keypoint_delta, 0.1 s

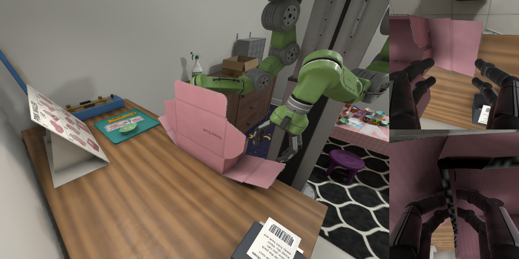R -32 488 702, -22 94 -25, 71 -2 -70, 0, tips 19 -5 141, 18 9 142, -18 7 144, -18 -7 144. L 242 355 443, -20 98 9, 70 21 -69, 66, tips 19 41 147, 18 -41 147, -18 -41 147, -18 41 147. Base. Camera 1287, 0 54 84, 100 1 0

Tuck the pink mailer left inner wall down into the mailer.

R510524507490495488490495488t500505499i500485495m500487494r500514493 L498501500503501496497499502t500500500i500500500m500500500r500500500 B500500500
